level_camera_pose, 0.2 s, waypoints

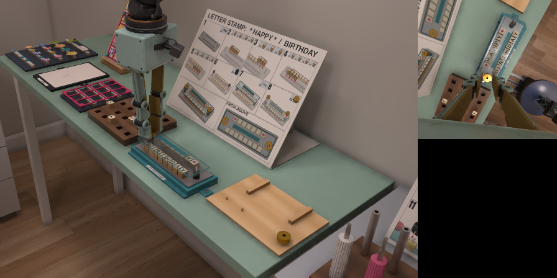R -121 539 950, 0 100 0, -53 0 -85, 30. Camera 615, 2 52 86, 100 -4 0
R470635487500600500447500415030

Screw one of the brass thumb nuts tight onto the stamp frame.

R470635487500600500478500402030
